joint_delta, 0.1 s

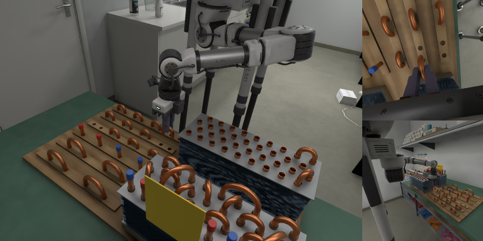R joints -74 101 94 128 84 80 37, 613 70 116, 0 0 -100, -100 -1 0, 12. Torso joints 672. Base. Camera 1113 415 596, -69 -41 -59, -55 83 7

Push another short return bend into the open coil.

R471536427483424541540488 B500500500
